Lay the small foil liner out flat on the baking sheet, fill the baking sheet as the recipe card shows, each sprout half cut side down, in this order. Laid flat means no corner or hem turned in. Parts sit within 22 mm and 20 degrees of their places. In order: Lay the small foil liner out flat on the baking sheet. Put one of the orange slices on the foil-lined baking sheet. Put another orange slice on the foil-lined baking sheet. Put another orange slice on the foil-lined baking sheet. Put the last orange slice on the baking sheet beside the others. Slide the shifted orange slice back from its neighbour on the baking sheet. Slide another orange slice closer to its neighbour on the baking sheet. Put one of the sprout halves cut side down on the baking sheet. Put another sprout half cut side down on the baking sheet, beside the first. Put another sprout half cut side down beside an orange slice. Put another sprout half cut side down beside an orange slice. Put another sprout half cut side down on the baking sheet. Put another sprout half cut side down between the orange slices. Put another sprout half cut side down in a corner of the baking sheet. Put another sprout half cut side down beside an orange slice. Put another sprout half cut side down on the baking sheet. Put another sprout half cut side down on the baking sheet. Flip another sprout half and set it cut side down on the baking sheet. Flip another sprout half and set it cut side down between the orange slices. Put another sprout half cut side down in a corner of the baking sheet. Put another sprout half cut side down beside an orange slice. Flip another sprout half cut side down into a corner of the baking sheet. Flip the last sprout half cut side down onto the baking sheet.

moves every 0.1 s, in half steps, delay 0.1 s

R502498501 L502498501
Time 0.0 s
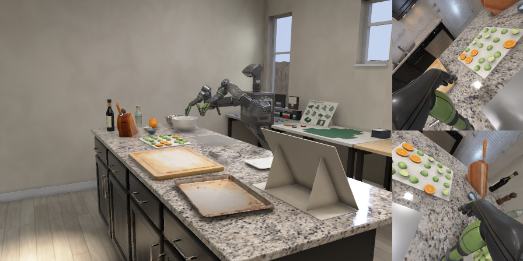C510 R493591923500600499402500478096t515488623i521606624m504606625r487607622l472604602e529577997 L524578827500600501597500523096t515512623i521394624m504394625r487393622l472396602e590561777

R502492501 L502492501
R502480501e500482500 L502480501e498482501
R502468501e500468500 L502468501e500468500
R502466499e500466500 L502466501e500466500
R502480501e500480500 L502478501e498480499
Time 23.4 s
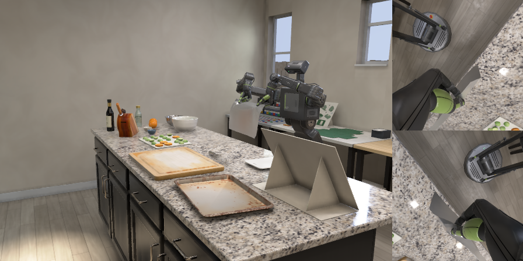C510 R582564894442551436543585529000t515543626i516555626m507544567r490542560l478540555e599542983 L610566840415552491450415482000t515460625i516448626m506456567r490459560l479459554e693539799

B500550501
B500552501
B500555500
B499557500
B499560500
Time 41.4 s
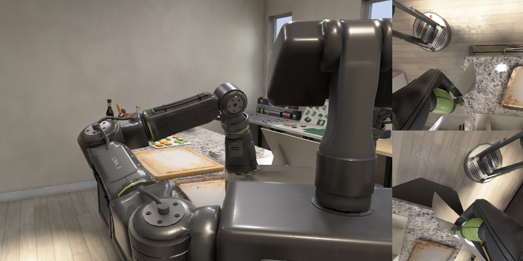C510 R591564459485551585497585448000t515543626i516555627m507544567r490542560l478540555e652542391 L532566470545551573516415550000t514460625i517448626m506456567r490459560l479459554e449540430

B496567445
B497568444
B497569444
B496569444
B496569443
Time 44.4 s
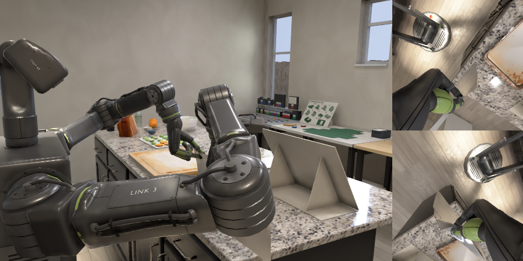C510 R531564451558551564457585470000t515543626i516556627m507544567r490542560l478540555e516542361 L504566505585551510549415518000t513460625i517448626m506456567r490459560l479459554e421539544

B500512500
B500523500
B500533500
B500542500
B500550500
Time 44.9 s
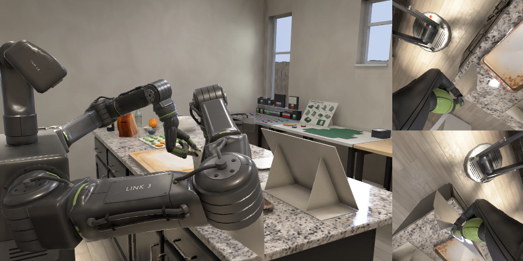C510 R527564460557551564457585471000t515543626i516556627m507544567r490542560l478540555e512542369 L499566513585552510549415518000t513460625i517448626m506456567r490459560l479459554e416540552

B500555500
B500558500
B500560500
B500560500
B500558500
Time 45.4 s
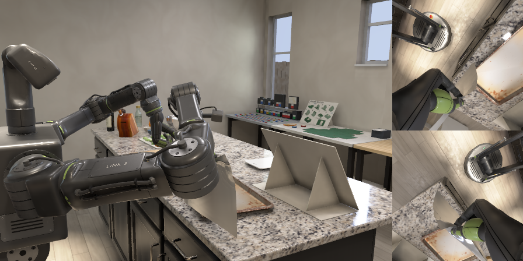C510 R511564490558551564457585471000t515543626i516556627m507544567r490542560l478540555e495542401 L483566544585552510549415518000t513460625i517448626m506456567r490459560l479459554e400539585

B500555500
B500549500
B500543500
B500533500
B500524500
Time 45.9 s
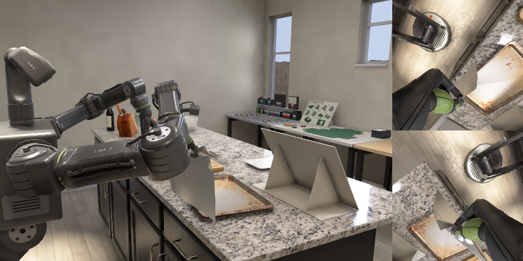C510 R500564513558551564457585470000t515543626i516556627m507544567r490542560l478540555e485542420 L472566566585551510549415519000t513460625i517448626m506456567r490459560l479459554e390539604

B500514500
hold
hold
hold
hold
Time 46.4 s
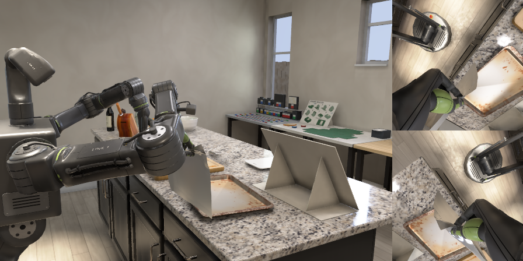C510 R498564516558551564457585471000t515543626i516556627m507544567r490542560l478540555e482542426 L470566569585552510549415518000t513460625i517448626m506456567r490459560l479459554e387539610

hold
hold
hold
hold
hold
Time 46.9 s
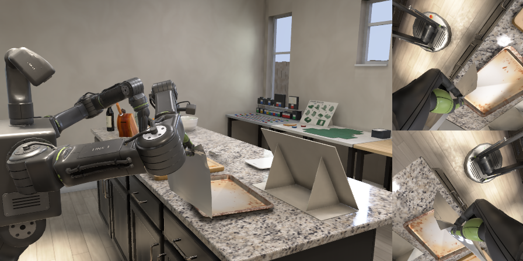C510 R498564516558551564457585470000t515543626i516556627m507544567r490542560l478540555e482542426 L470566570585551510549415518000t513460625i517448626m506456567r490459560l479459554e387540610

B501501499
B507506497
B516514494
B526523491
B534530488
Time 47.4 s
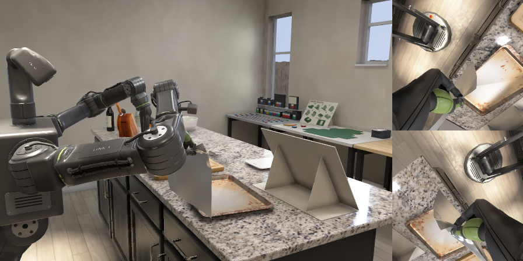C510 R500563518559550563457586472000t515543626i516556627m507544567r490542560l478540555e483542429 L473565572585551509549415517000t513460625i517448626m506456567r490459560l479459554e390540614

B541536486
B545539484
B548541483
B548541483
B547540483
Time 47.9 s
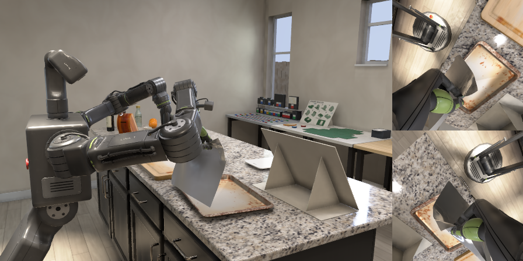C510 R514564542562551560455585473000t515543626i516556627m507544567r490542560l478540555e491542450 L491566597586552504551415515000t513460625i517448626m506456567r490459560l479459554e408540639

B543537485
B537532487
B528525490
B520518492
B511509496
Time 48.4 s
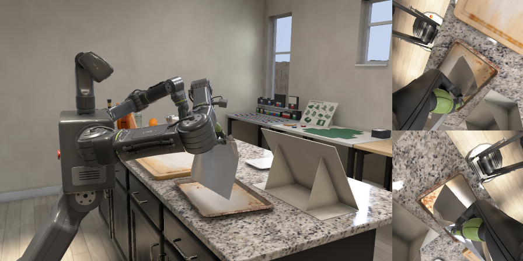C510 R527564560565551556454585475000t515543626i516556627m507544567r490542560l478540555e500542470 L506566617586552499551415513000t513460625i517448626m506456567r490459560l479459554e427539664

hold
hold
hold
hold
hold
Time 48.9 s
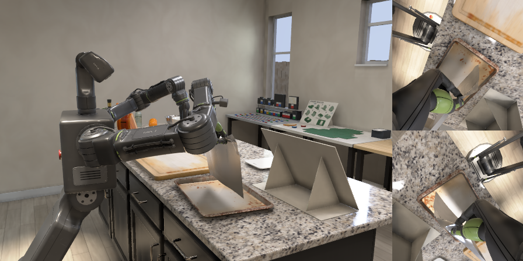C510 R528564559565551556454586476000t515543626i516556627m507544567r490542560l478540555e501542472 L507566616586551499551415512000t513460625i517448626m506456567r490459560l479459554e430539667

hold
hold
hold
hold
hold
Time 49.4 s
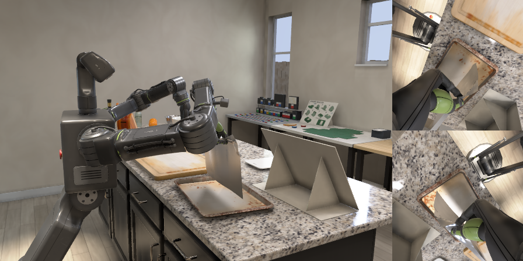C510 R528564560565551556454585476000t515543626i516556627m507544567r490542560l478540555e501542473 L507566617586552499551415512000t513460625i517448626m506456567r490459560l479459554e430540667

hold
hold
hold
hold
hold
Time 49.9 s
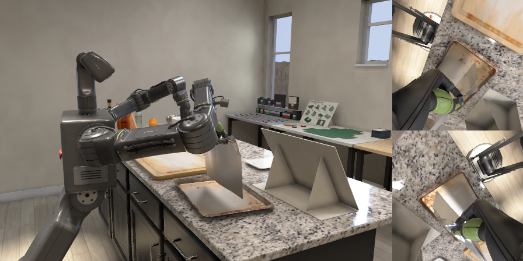C510 R528564560565551556454585476000t515543626i516556627m507544567r490542560l478540555e501542473 L507566617586552499551415512000t513460625i517448626m506456567r490459560l479459554e430539667

hold
hold
hold
hold
R516500506 L518498505
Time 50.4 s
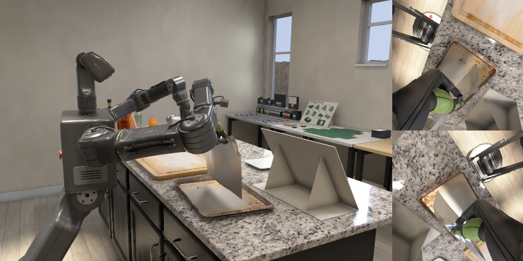C510 R528564560565551556454585476000t515543626i516556627m507544567r490542560l478540555e501542473 L507566616586552499551415512000t513460625i517448626m506456567r490459560l479459554e430539667

R539500514 L539496514
R560502520 L560496520
R570502526 L569496524
R574502527 L574496527
R572500525500502500500 L574494527
